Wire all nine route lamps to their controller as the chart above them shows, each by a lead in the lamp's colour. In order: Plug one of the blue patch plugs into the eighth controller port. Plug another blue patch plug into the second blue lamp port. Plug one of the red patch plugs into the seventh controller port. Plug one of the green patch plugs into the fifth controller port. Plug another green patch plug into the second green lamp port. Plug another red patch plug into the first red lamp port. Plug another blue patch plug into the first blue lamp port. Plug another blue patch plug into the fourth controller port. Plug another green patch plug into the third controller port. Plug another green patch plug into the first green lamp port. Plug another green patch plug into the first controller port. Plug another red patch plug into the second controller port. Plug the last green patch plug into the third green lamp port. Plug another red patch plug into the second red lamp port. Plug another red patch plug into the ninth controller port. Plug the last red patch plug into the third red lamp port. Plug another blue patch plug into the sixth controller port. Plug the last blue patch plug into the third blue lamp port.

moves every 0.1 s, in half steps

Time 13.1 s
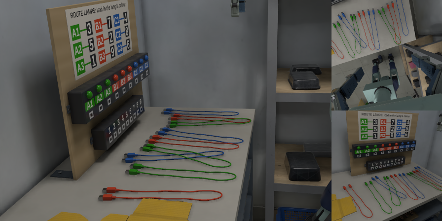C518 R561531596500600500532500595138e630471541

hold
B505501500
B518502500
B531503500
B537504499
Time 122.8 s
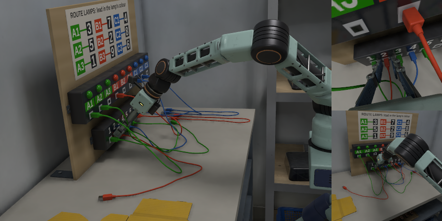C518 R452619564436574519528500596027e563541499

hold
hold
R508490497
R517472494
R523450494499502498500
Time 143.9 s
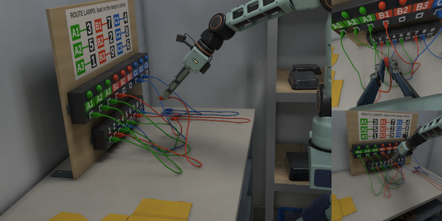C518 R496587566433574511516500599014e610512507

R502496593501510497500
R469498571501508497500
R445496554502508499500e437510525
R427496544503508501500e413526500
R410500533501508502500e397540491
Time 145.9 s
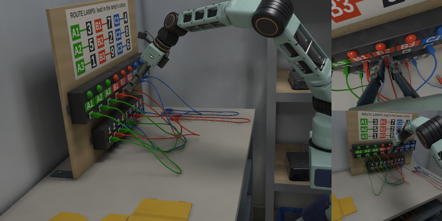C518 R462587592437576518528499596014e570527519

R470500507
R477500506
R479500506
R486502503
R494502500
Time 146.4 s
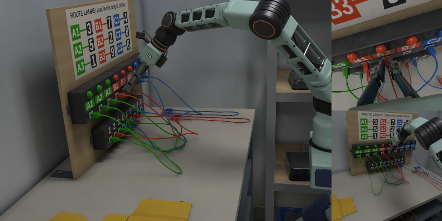C518 R461587593438576518527500596014e568528520

R496502500
hold
hold
R494500500501500502513
hold
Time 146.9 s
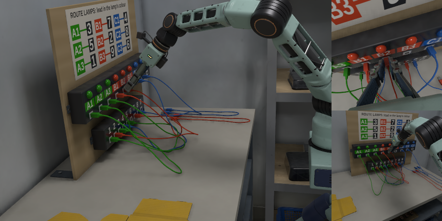C518 R461587593436575519528499596016e569527519

hold
hold
R510490498
R523476494
R539460490
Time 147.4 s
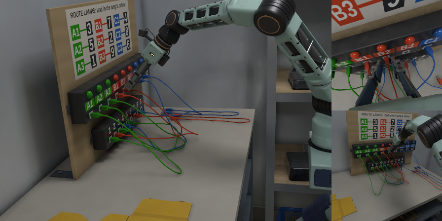C518 R464583592436574519528499596027e572525519

R550446486
R558440485
R564436483
R558442485
R543456490
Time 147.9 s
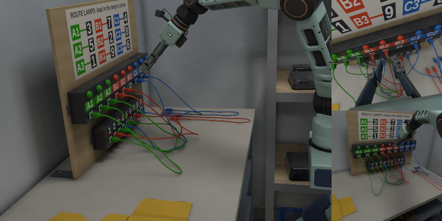C518 R480567588435574519528499596027e588516515

R524476495499500498500
R510492498
R502498499
hold
hold
R499500498
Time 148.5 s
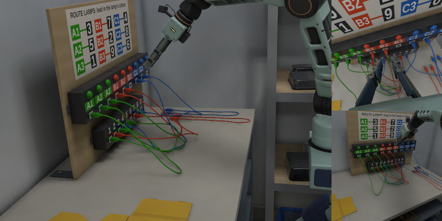C518 R482565588436574519528499596027e591515515

R499498496
R500494494500498500500
R500488487503496501500
R500482483503494503500
R500480477503492503500
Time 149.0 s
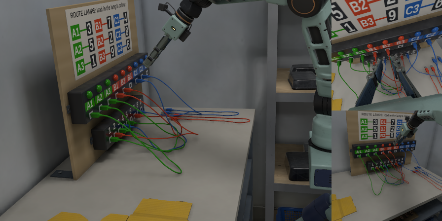C518 R482563585435574518525498597027e594514514

R499476475503490501500
R500472470503490503500e528490507
R500470466503488503500e535488508
R503468463504486505500e535488508
R503468463506486504500e535488508
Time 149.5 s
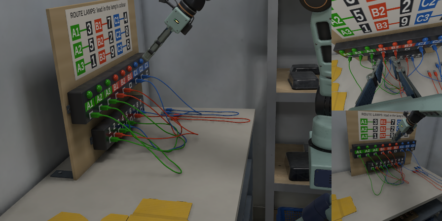C518 R482555576431571514515495599027e601511515

R503468461505486502500e536486512
R503468461503484503500e536486517
R503470463504482505500e535488521
R507474466504484505500e537490525
R507478472501486504500e533490531
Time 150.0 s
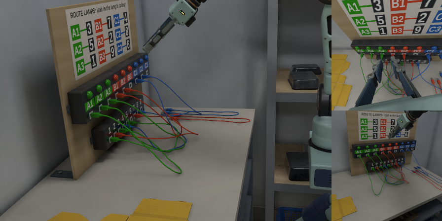C518 R483546566427568506500491600027e611508520

R506482481501488502500e529490534
R507488495499492503500e526492535
R510496511497496503500e522494532
R514502531496502501500e518496532
R515508546494508502500e514496531
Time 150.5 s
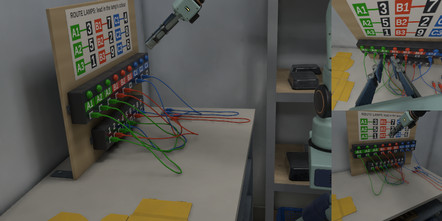C518 R486544567425566502495492600027e618506529

R519518557492512501500e510498528
R521524563491514499500e508498527
R520528565491516499500e503500526
R520538565492516496500e501500525
R522544565492516496500e498500524
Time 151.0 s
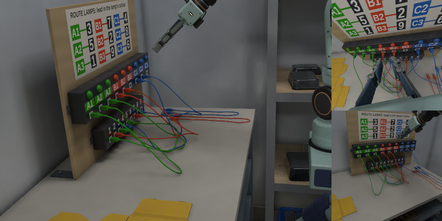C518 R491551584426567506509500600027e619506536

R520546561492516496500
R521550556493514494500
R521552556495516491500
R521556552495516491500
R522554547495514493500e486502514
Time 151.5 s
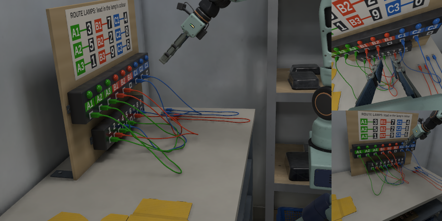C518 R496565599431572512523506597027e617506542

R523554545497514492500e484502508
R524558542498514490500e481502507
R527560545498514490500e479504508
R525548538498512490500e482504504
R524540530499512492500e484502502
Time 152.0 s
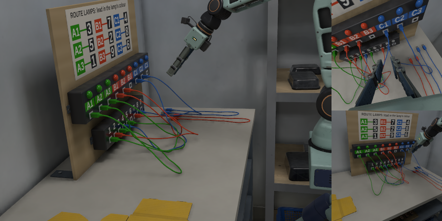C518 R502578610438576517533506594027e613507544

R521536528502512493500e485502499
R520534525502510493500e487502499
R521530522502508493500e487502499
R518524521502508493500e489502498
R517520517502506495500e490502497
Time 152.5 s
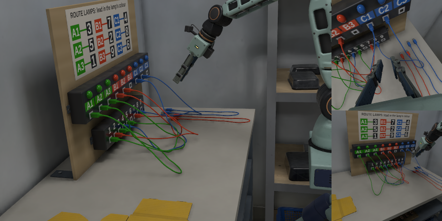C518 R508588617445580524543502590027e609507544

R514516514502506495500e492502496
R512512510e492500496
R510510509501504497500
R507508508
R504504505501502497500
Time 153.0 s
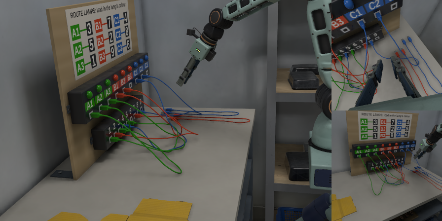C518 R511591620448581527546500589027e607508543

hold
R500500500
hold
hold
hold
R501518504
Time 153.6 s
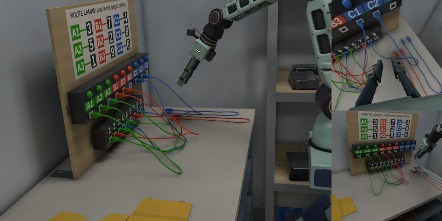C518 R511592621449582527547499588027e607508543

R503540509
R504562516501500502500
R505572519
R503580525501502502500
R496580529
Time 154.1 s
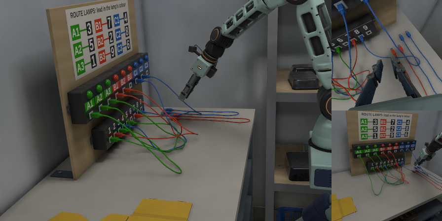C518 R512610626449581528547500588027e599510548

R490572538
R488556543501500502500
R495532538
R505514530
R506502515
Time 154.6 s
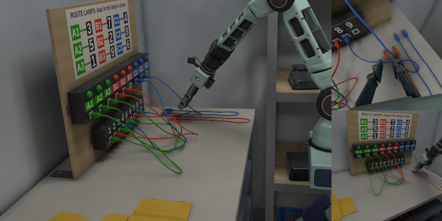C518 R511621636448581528547500588027e591515558

hold
hold
R500500500
R496502501500500500503
R479512508e478512504
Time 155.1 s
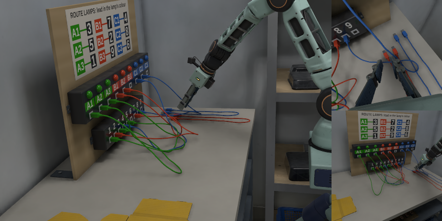C518 R510621636448581528547500588030e591515558

R463522516502498499500e462522514
R454530519502494499500e458528526
R454532521
R466536517500498500500
R477536508
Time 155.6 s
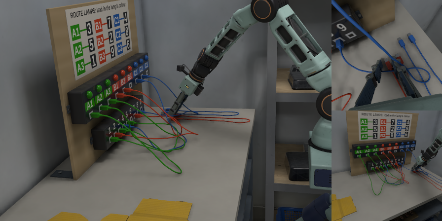C518 R499630640448581527545499590030e580523564

R495528504
R509520501
R518508498
R521502494
R516500496
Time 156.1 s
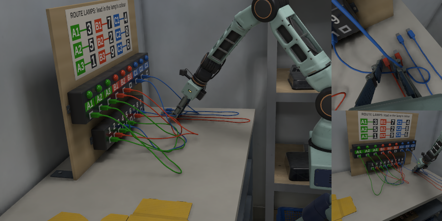C518 R502634640447581527545499589030e581523567

hold
hold
hold
R500500500500500500490
R500500500500500500490
R500500500500500500490
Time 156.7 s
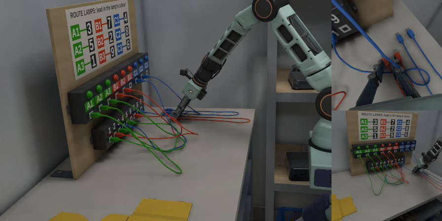C518 R503634640447581527545499589020e582523567

R500500500500500500490
R500500500500500500482
hold
R497498499
R487490494
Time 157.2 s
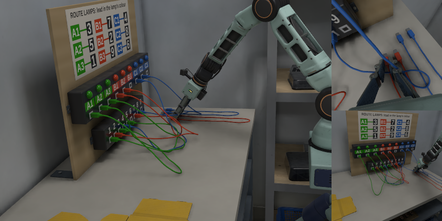C518 R502634640447581527545499589014e582523567

R474476486500498500500
R463466475500494500500
R459458468500490500500
R452450462500484500500
R444446459500480500500
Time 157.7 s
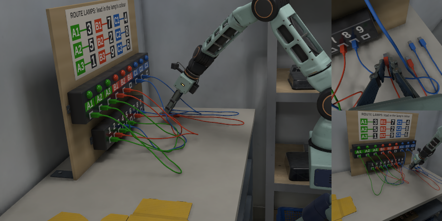C518 R492624633445581522537499593014e580522560

R442462475500482500500
R442480492501486502500
R452494503
R466496506501498502500
R482498502
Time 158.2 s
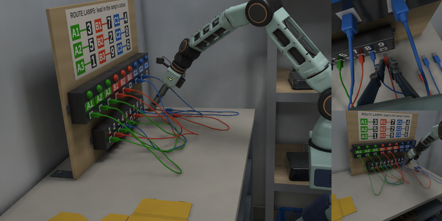C518 R479618630443581517528499596014e574525560

R494500502
hold
hold
R490500502
R482500504499500498500
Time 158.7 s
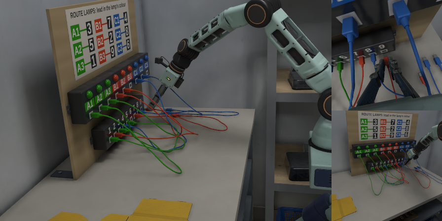C518 R477618630443580517528499596014e573526561

R479500506
R481500505
R481500505
R475500507
R473500508
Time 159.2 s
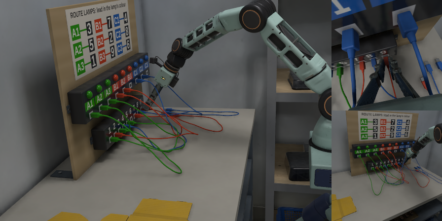C518 R474618631445582516528499596014e569530562

R469500509501502504500
R475500507
R477500506
R485500506e499500496
R494500502
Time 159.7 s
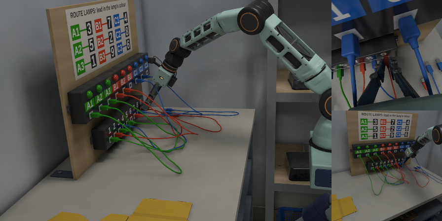C518 R472618632446582516528500596014e568531561

hold
R494500502
hold
hold
R494500502501500502513
hold
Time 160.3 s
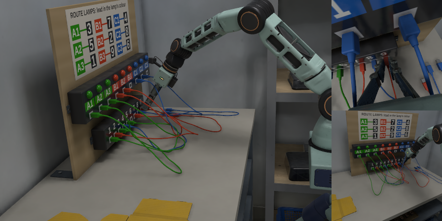C518 R472618632445582517528499596015e568530561

R494500502
hold
R508490497
R521474492
R538458488
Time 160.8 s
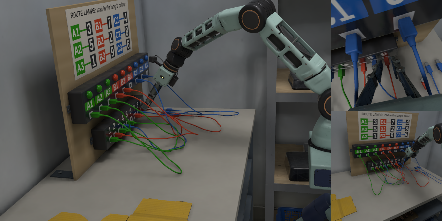C518 R473617631444581517528499596027e570528560

R556452484500498500500
R570446481500496500500
R579440477500496500500
R587442483499496498500
R593448493497494499500
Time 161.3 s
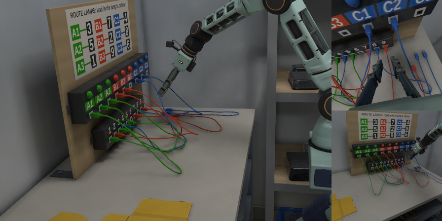C518 R493600626443580516526499597027e589515553

R594466517497494499500
R588488542499494498500
R578510563499494498500
R569524577
R557540581500496500500
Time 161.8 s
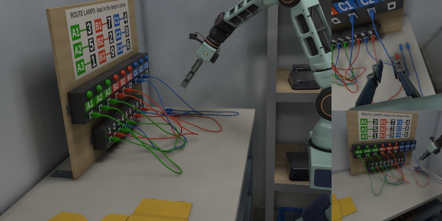C518 R514598636442581513521499598027e598513558

R543556576500494500500e469530556
R519570557
R484582527500496500500
R470574505502498499500
R470554488
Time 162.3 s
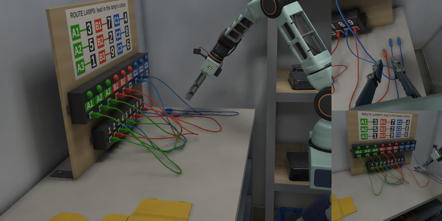C518 R519616651442581510516500599027e589521571

R479526484
R493510492
hold
hold
hold
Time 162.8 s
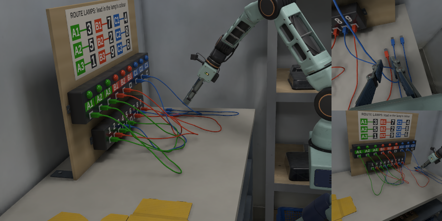C518 R515621649442581511517499599027e588522571

R478512504500496500500
R459524509500494500500
R453532511500496500500
R457532510500496500500
R467536508
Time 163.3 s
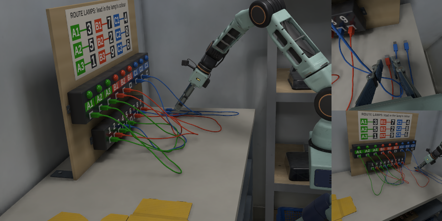C518 R506627651442581508513499599027e581528576

R480538503
R498526501
R508516499
R508508499
hold
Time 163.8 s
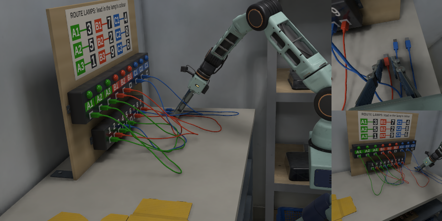C518 R505634651442581508513499599027e580531579

hold
hold
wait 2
R500500500500500500473
hold
hold
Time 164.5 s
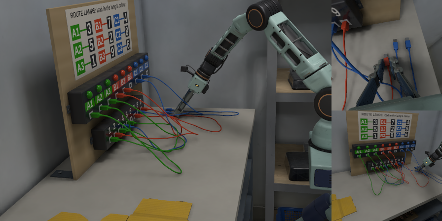C518 R505633651442581508513499599015e580531579

hold
R500496500
R501480502
R503458501
R504440500
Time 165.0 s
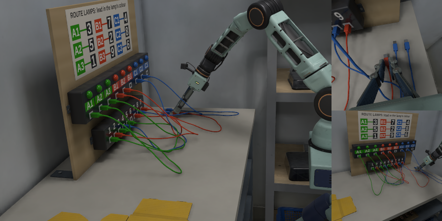C518 R505629651442581508513499599014e581529577

R504428500500502500500
R506414500500504500500e514474469
R508402497500504500500e515472467
R508400497e519474470
R507400495498504501500
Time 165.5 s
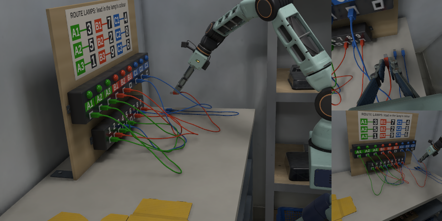C518 R507608651442581510515499599014e585522569

R501402485498504501500
R495408470500504500500
R484428446500504500500
R472448425500506500500
R466472412
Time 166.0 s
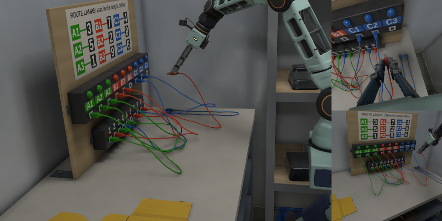C518 R505584642442581512520499598014e592515558

R462488407500504500500
R462496407
R461496406499502498500
R461498406497504499500
R458500413
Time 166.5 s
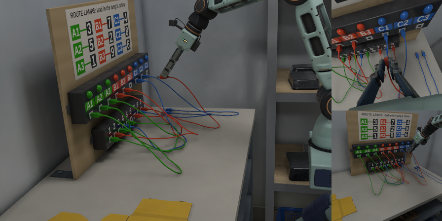C518 R494581613443581514524500597014e599510546

R438508442500504500500
R422520473500504500500
R427524497e434526499
R442516511501502502500e443526502
R456508514
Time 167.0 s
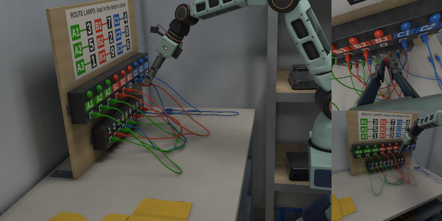C518 R476585606444581516527500596014e586515544

R466504512
R481502507
hold
hold
hold
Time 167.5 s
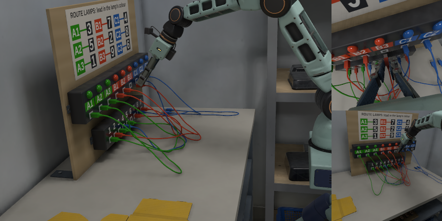C518 R472586608443581516527499596014e582517545

hold
R490500502
R482500504499502498500
R479502506
R479500508
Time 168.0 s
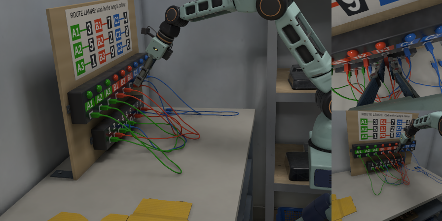C518 R469586608444581516528500596014e579519546

R479498508
R477498506
R475498507
R469500509
R477500506
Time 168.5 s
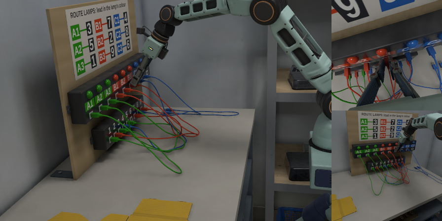C518 R466586609446583516528500596014e574523548

R479500506
R486500503
R496500501
hold
R496500501
